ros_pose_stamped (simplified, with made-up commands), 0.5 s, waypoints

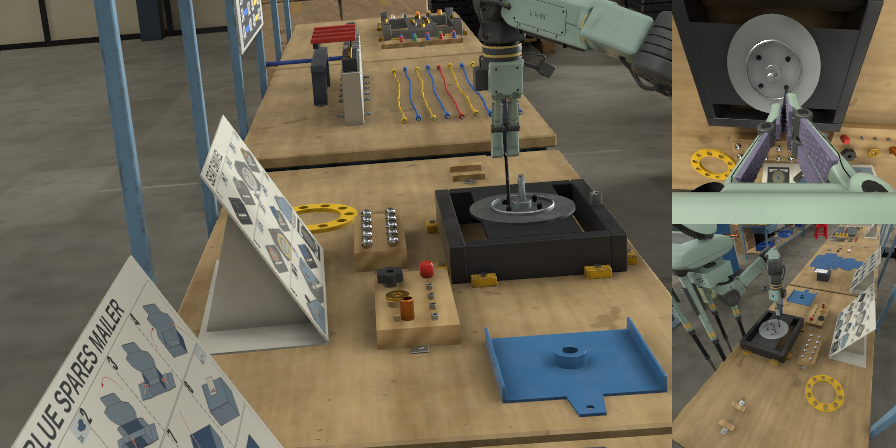R 570 -8 185, 1 -2 -100, -3 100 -2, 4. Base. Camera 797 1758 614, 4 -96 -29, -100 -1 -9
pose: {position: {x: 0.5701, y: -0.0083, z: 0.1853}, orientation: {x: -0.016, y: 1.000, z: -0.011, w: 0.007}}
gripper: {position: 0.0038}
base: {forward: 0.0000, left: 0.0000, turn_left: 0.000}

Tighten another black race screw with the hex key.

pose: {position: {x: 0.5704, y: -0.0030, z: 0.1851}, orientation: {x: -0.561, y: 0.827, z: -0.006, w: 0.012}}
gripper: {position: 0.0000}
base: {forward: -0.0001, left: -0.0002, turn_left: 0.000}
